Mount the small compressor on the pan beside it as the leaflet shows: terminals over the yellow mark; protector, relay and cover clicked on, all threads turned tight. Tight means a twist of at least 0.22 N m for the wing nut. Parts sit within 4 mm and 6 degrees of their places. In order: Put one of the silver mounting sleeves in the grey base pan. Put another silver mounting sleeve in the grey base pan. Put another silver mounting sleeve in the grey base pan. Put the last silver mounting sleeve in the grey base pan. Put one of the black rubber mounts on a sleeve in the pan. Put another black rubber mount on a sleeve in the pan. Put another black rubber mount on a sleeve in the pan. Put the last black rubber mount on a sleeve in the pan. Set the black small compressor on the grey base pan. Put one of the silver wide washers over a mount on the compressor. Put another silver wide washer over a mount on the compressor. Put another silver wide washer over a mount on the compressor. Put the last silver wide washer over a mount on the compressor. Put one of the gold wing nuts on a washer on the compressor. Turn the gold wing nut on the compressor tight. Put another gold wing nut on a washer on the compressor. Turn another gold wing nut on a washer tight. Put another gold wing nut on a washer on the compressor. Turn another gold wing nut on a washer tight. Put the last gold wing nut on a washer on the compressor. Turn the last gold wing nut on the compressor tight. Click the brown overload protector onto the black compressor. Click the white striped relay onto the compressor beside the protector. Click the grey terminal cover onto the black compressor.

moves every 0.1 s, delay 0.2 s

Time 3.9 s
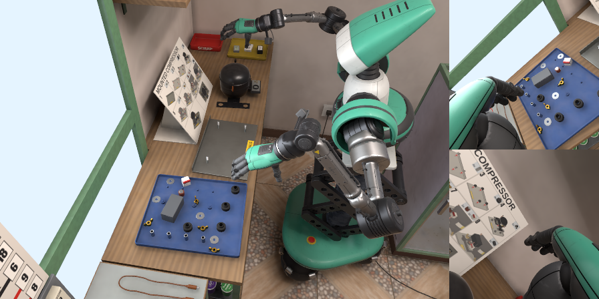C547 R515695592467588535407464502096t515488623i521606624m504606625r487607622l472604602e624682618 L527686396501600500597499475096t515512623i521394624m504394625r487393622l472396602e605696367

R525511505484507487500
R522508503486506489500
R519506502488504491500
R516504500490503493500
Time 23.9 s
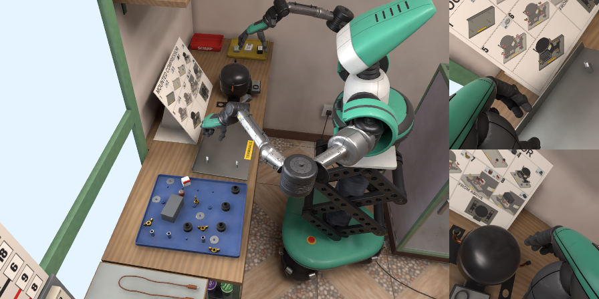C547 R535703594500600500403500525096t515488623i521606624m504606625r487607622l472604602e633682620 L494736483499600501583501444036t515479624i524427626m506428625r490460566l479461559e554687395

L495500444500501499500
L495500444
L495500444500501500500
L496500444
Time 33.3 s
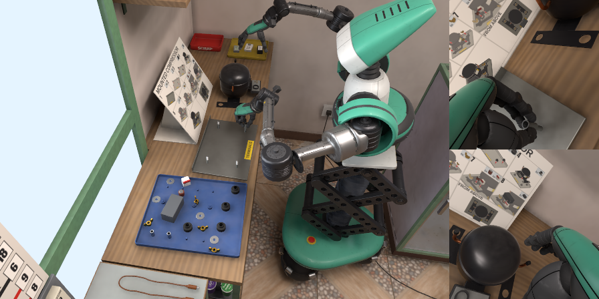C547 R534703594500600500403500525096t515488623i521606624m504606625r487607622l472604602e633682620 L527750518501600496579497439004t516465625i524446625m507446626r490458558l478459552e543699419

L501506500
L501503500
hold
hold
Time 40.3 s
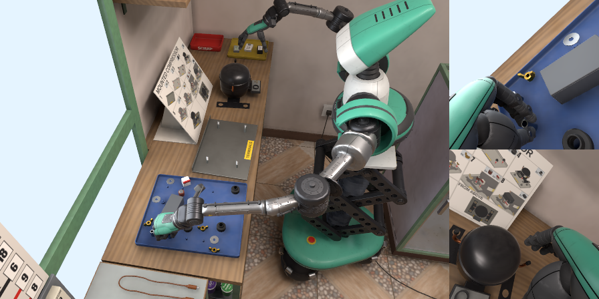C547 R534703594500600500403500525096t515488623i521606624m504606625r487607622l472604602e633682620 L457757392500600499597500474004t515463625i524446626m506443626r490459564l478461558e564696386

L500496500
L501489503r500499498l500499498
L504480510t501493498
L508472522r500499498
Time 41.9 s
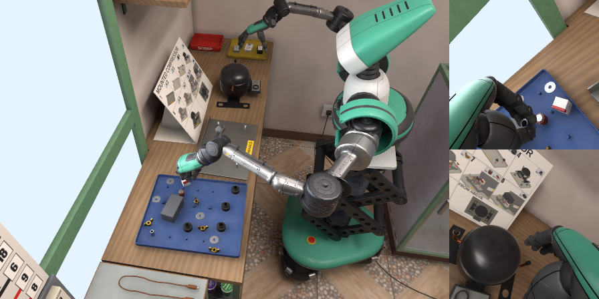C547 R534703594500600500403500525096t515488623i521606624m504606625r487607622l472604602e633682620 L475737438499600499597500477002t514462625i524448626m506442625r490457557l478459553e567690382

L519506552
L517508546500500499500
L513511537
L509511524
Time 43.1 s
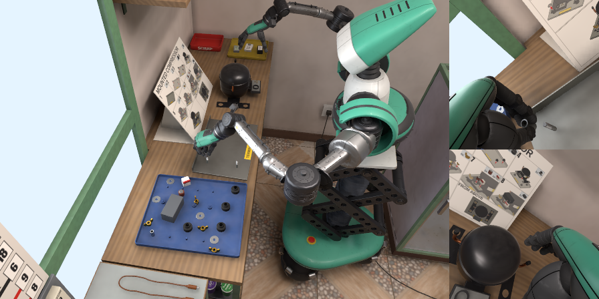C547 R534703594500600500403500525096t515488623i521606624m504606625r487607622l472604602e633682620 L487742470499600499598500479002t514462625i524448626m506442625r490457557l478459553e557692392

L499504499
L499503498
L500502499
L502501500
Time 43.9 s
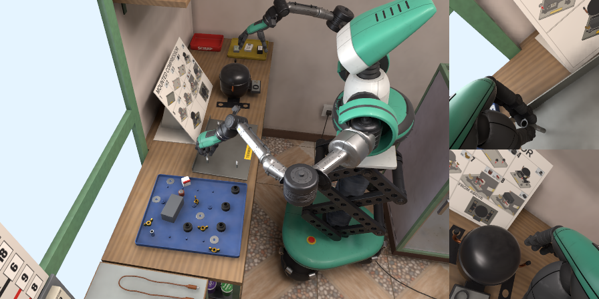C547 R534703594500600500403500525096t515488623i521606624m504606625r487607622l472604602e633682620 L488746473498600501598502479002t514462625i524448626m506442625r490457557l478459553e557694393

L500502499
L501502500
L501505500
L501508500
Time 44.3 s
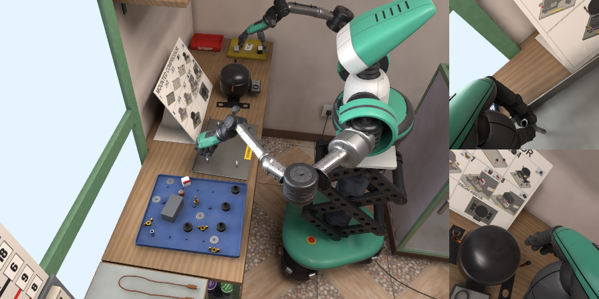C547 R534703594500600500403500525096t515488623i521606624m504606625r487607622l472604602e633682620 L487746473498600501598503479002t514462625i524448626m506443625r490457557l478459553e556693393

L501512500
L501514500
L501514500
L501513500i499503499m500504499
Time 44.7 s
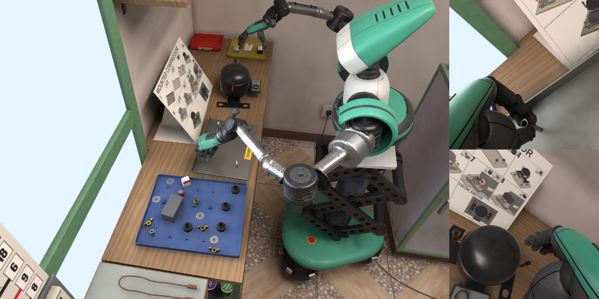C547 R535703594500600500403500525096t515488623i521606624m504606625r487607622l472604602e633682620 L487749473498600501598503479002t514462625i524448626m506442625r490457557l478459553e556694393

L500509500t501494498
L500506500r500501501
L500502500l501501501
Lm500504498r500501502
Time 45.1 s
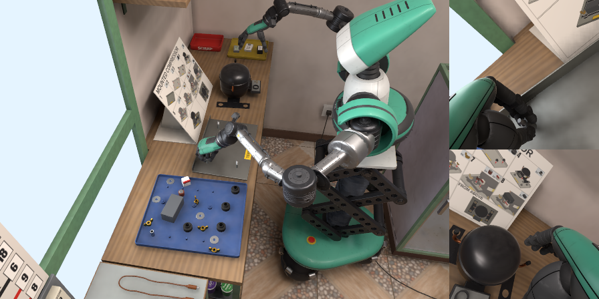C547 R534703594500600500403500525096t515488623i521606624m504606625r487607622l472604602e633682620 L488755473498600501598502479002t515462625i524447626m506442626r490457557l478459553e556696394

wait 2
Lt501497499i499502499m500502499
Lt500499500i500499500m500500501r500500499
Lt500501500m500499500
Lt500502500i500498500m500498500
Lt500502500i500498500m500498500
Lt500503500i500497500m500497500
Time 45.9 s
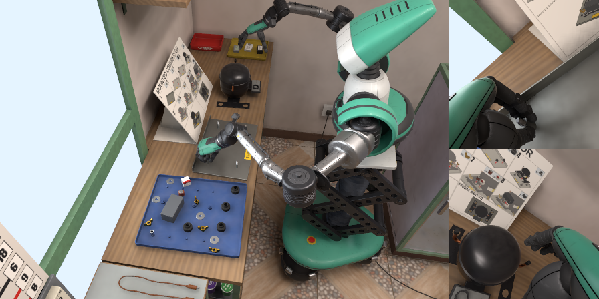C547 R535703594500600500403500525096t515488623i521606624m504606625r487607622l472604602e633682620 L488755473498600501598503479005t514463625i525446626m506441626r490459559l479460554e556696394

Lt500508500i500487500m500492500r500500502l500500502
Lt500513500i499483499m500487499r500501504l500501504
Lt501512500r500501504
Lm500495500r500501505l500501504
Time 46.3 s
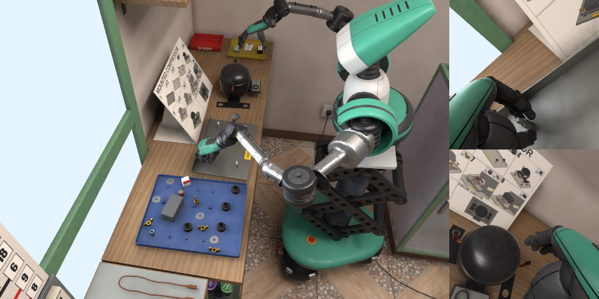C547 R534703594500600500403500525096t515488623i521606624m504606625r487607622l472604602e633682620 L488755473498600501598502479017t514469625i525438626m506435626r490459560l479460554e556697394

Li500498500r500500502l500500502
Lr500500502l500500502
L499493498r500500501
L498480495500499500500
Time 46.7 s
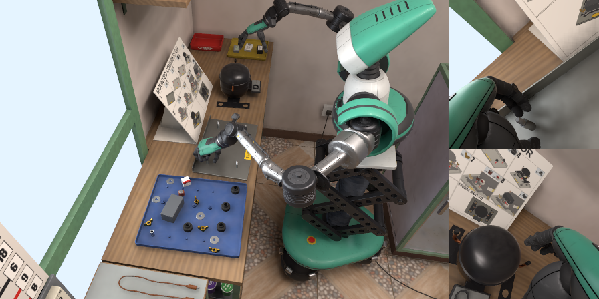C547 R534703594500600500403500525096t515488623i521606624m504606625r487607622l472604602e633682620 L488755473498600501598502479036t515478625i524427625m506427625r490460565l479461559e556696394

L491474485500496500500r500500501
L483479468500493500500
L475487455500490500500e510492488
L472492449500489500500e510491488
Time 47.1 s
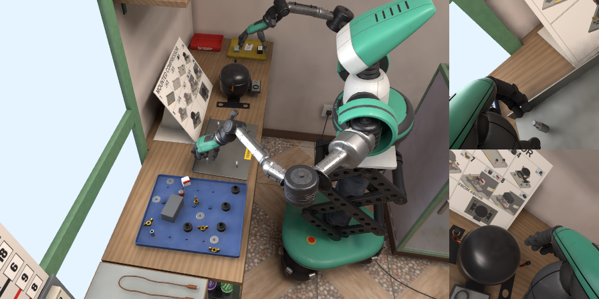C547 R534703594500600500403500525096t515488623i521606624m504606625r487607622l472604602e633682620 L486749471497600501598503481036t515479625i524428625m506427626r490460565l478461560e557695392

L472495449500489499500e508495491
L472497448500489499500e507500493
L472497449500489500500e504499496
L472498448500489500500
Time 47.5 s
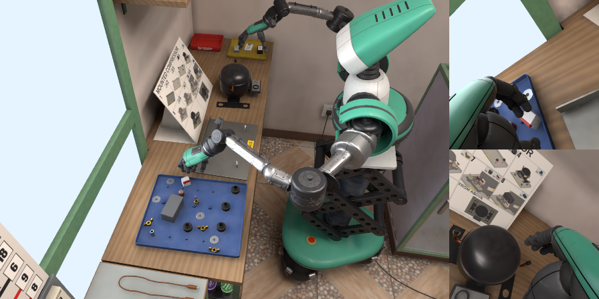C547 R534703594500600500403500525096t515488623i521606624m504606625r487607622l472604602e633682620 L474746449498600500600502497036t515479625i524428625m506427626r490460566l478461560e561692388

L472499449500489500500
L472499449499488500500
L472500449499488500500
L472499449499489500500
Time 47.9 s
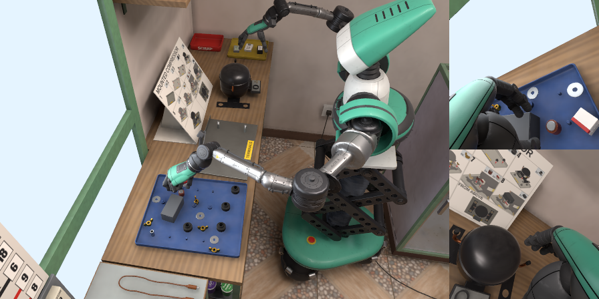C547 R535703594500600500403500525096t515488623i521606624m504606625r487607622l472604602e633682620 L464745431499600501600501510036t515479625i524427625m506427626r490460566l478461560e562692387

L472501449500489500500
L472504450500489501500e486500516
L474508453499489501500
L477509459499490501500
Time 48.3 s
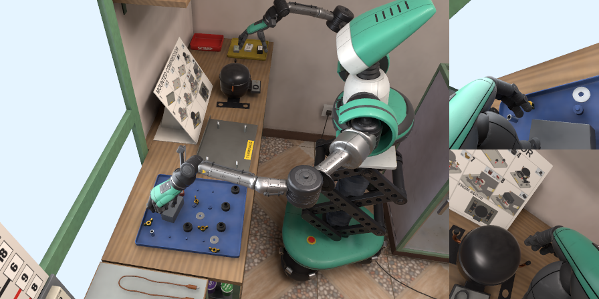C547 R535703594500600500403500525096t515488623i521606624m504606625r487607622l472604602e633682620 L451745408500600501596500527036t515479625i524428625m506427626r490460566l478461560e558693391

L484510471499493500500
L492505486
hold
hold
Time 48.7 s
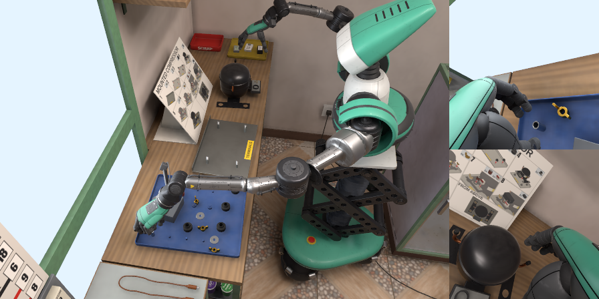C547 R534703594500600500403500525096t515488623i521606624m504606625r487607622l472604602e633682620 L443749394501600500592499538036t515479625i524428625m506427626r490460566l478461560e552694399

hold
L499506501t500496500i500502500m500503500
L499512501t500494500i500504500m500506500
L500516502i500504500
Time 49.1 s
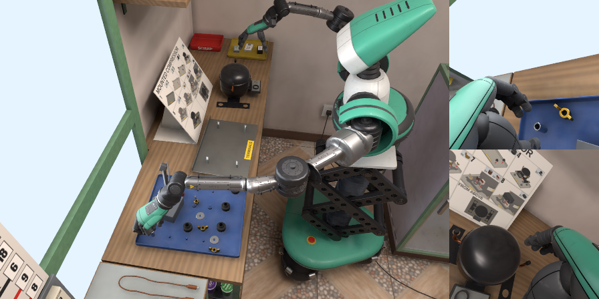C547 R535703594500600500403500525096t515488623i521606624m504606625r487607622l472604602e633682620 L443749394500600500592500538036t515479625i524428625m506427626r490460566l478461560e551694400

L500514501t500495500i500504500m500506500
L500512501t500495500i500504500m500506500
L500509500t500495500i500504500m500506500
Lt500495500i500504500m500506500
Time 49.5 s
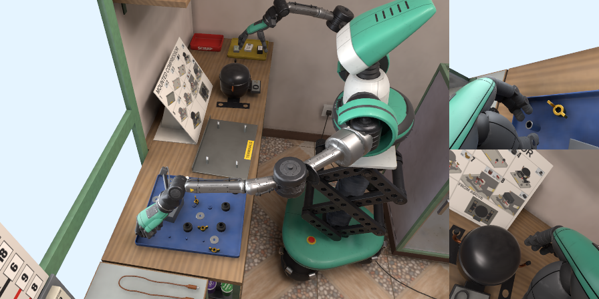C547 R534703594500600500403500525096t515488623i521606624m504606625r487607622l472604602e633682620 L443755394500600500592500538025t515473625i524432625m506434626r490460566l478461560e551696402

Lt500495500i500505500m500506500
Lt499495500i500505500m500506500
Lt499495500i500505500m500506500
Lt500495499i500505500
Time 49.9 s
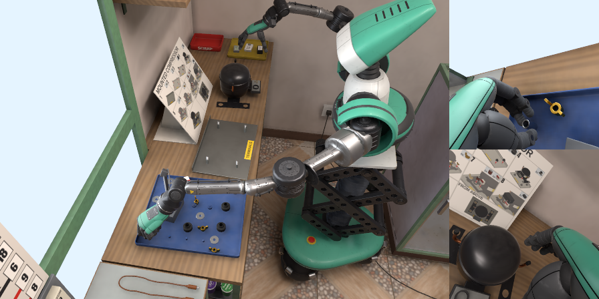C547 R534703594500600500403500525096t515488623i521606624m504606625r487607622l472604602e633682620 L443757394500600500592500538013t516467625i524437625m506441626r490460566l478461560e550697402

Lt500500499i500505500m500501499
Li500505500
Lt500496499i499501499m500504498
Lt501490498i499501499m500506498r500500498l500500498
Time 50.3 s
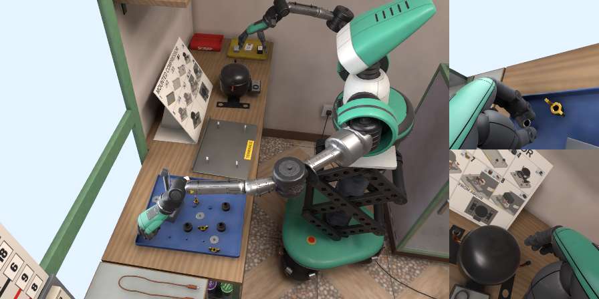C547 R534703594500600500403500525096t515488623i521606624m504606625r487607622l472604602e633682620 L443757394500600500592500538006t515465625i524443626m506444626r490460566l478461560e550697402

Lt501491498i499499499m500505499r500500497
Lt500493498i500501499l501500497
L500499501i499503499r500500497
L500496501l501499498
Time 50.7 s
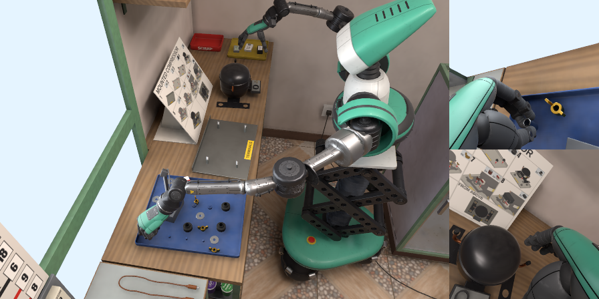C547 R534703594500600500403500525096t515488623i521606624m504606625r487607622l472604602e633682620 L443757394500600500592500539005t516463624i524442625m507445626r490460564l478461558e550697402

L503488503500502501500r500499498l500499498
L508476508501505501500r499499498
L515467516501510500500i500504499m499505497l500499498
L524464523500515499500t500493498r500499498
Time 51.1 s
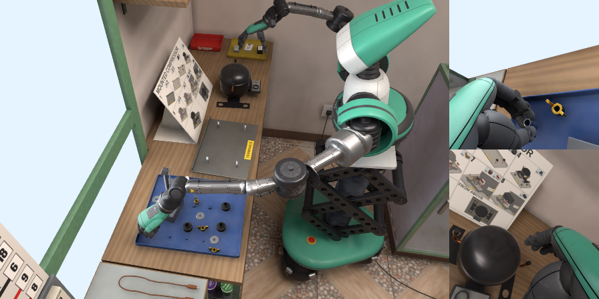C547 R534703594500600500403500525096t515488623i521606624m504606625r487607622l472604602e633682620 L443755394500600499593500538005t516463624i523442625m507445627r491460561l479460556e551697401

L531470530500518499500r500499498l500500498e525487469
L537480535500519500500t500492498r500499498e527490470
L540491538501520499500m500503499l500500499e527494474
L541497540501520499500
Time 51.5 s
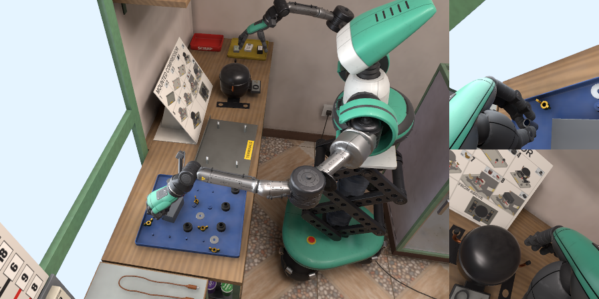C547 R535703594500600500403500525096t515488623i521606624m504606625r487607622l472604602e633682620 L453741405499600499598501517004t516463624i524442625m506446625r490458559l478459553e559692389

L541500541501520499500
L542500542500520499500
L543500541500520499500
L543500541500520499500
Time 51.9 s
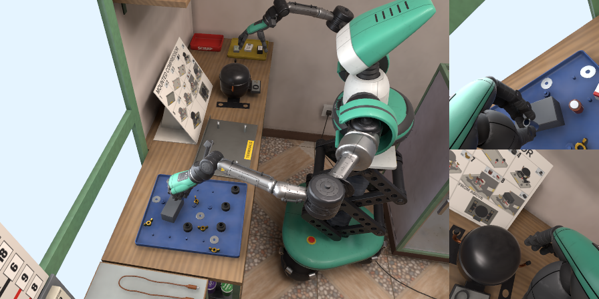C547 R534703594500600500403500525096t515488623i521606624m504606625r487607622l472604602e633682620 L469740421499600500600501490003t516462624i524442626m506446626r490458558l478459553e570690380

L542501541501520499500
L542501542501520499500
L542501542501520499500t499493498i499505498
L541500542500520499500
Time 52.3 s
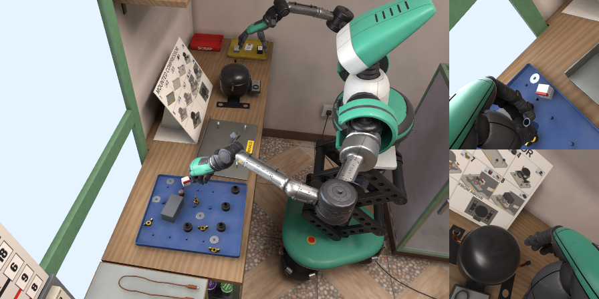C547 R535703594500600500403500525096t515488623i521606624m504606625r487607622l472604602e633682620 L484740435499600500594501467003t516462624i524442626m506446626r490458558l478459553e577690376

L542500542500520499500
L542500542500520499500
L538503537501518499500
L531507531501515500500
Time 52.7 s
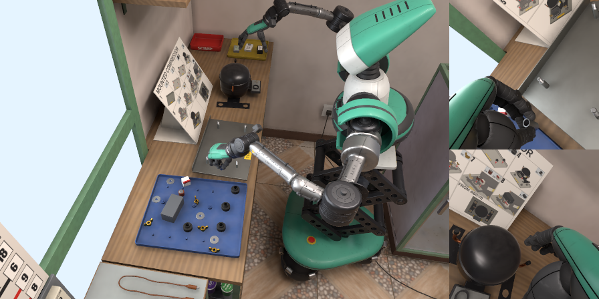C547 R535703594500600500403500525096t515488623i521606624m504606625r487607622l472604602e633682620 L503740454499600500580501440003t515463625i524443625m506446626r490458558l478459553e579690375

L521509520500510500500
L510505510t501495498i499503499m500502499
L502501502
L500500500501500499500r500500501l501500501
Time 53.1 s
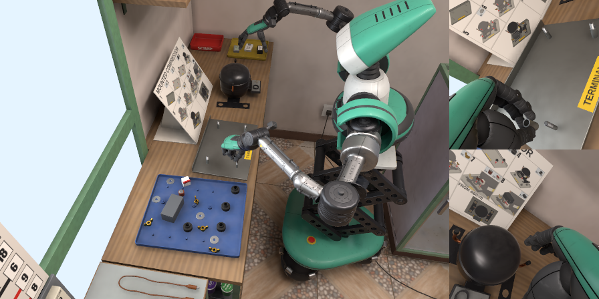C547 R535703594500600500403500525096t515488623i521606624m504606625r487607622l472604602e633682620 L514742464499600500568501426003t514463625i524443625m506446626r490458558l478459553e578691375

hold
hold
L504502503501500500500
L507504506
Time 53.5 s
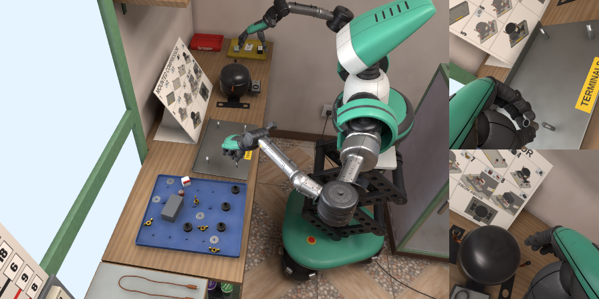C547 R535703594500600500403500525096t515488623i521606624m504606625r487607622l472604602e633682620 L514743465500600501567501426004t515463624i524443625m506446626r490458559l479459553e578691375

L506505505501500500500
L502505502
L499504500
L498503500
